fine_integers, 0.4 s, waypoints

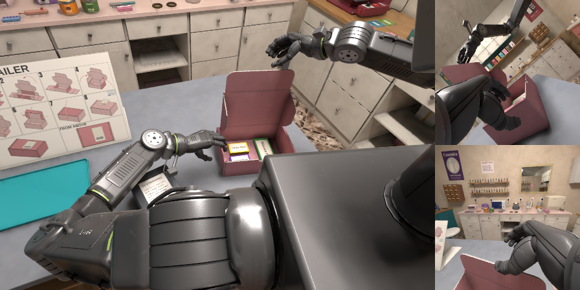R 586 -39 336, 11 71 -70, 99 1 17, 39, tips 13 13 104, 18 65 105, 3 65 105, -10 66 102, -23 68 92. L 452 123 96, 13 -58 -81, -18 79 -59, 42, tips 12 -12 105, 17 -67 105, 3 -67 105, -10 -67 102, -23 -69 91. Base. Camera -29 213 685, 65 -12 -75, -13 -99 5
58648,-3874,33629,-17284,-18816,-8989,3921,1270,1342,10440,1753,6529,10543,317,6517,10513,-1035,6569,10212,-2346,6757,9186,45236,12304,9629,-3305,29021,-9520,4201,1244,-1207,10453,1747,-6664,10536,326,-6671,10496,-1020,-6711,10239,-2274,-6890,9134,0,0,0

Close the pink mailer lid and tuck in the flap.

58069,-168,31206,-17114,-18912,-9012,2410,1276,2075,10441,1752,5687,10542,319,5643,10512,-1034,5698,10212,-2351,5884,9183,46169,12380,8062,-3307,29021,-9523,4230,1253,-1193,10454,1745,-6653,10532,329,-6709,10491,-1019,-6730,10241,-2269,-6896,9130,23,-11,-9
